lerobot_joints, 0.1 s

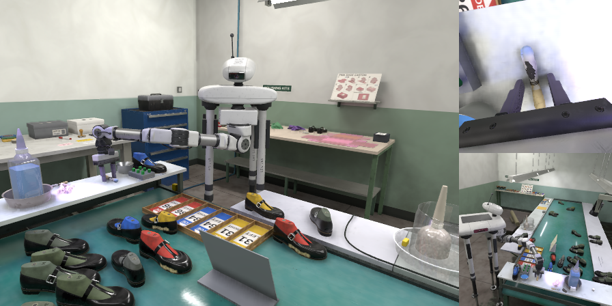R joints 53 101 97 49 82 99 -152, 408 -641 864, 9 10 -99, 78 -62 1, 42. Torso joints 522. Base. Camera 1774 -180 1326, -97 8 -24, 8 100 2
{"j1.pos": 53.1, "j2.pos": 100.5, "j3.pos": 96.6, "j4.pos": 48.7, "j5.pos": 81.7, "j6.pos": 98.9, "j7.pos": -152.4, "grip.pos": 39, "t1.pos": 522.3, "forward.pos": 0.0, "left.pos": 0.0, "turn_left.pos": 0.0}

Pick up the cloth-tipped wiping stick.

{"j1.pos": 53.0, "j2.pos": 100.5, "j3.pos": 96.5, "j4.pos": 48.7, "j5.pos": 81.7, "j6.pos": 98.9, "j7.pos": -152.4, "grip.pos": 2, "t1.pos": 522.3, "forward.pos": -0.1, "left.pos": 0.1, "turn_left.pos": 0.0}
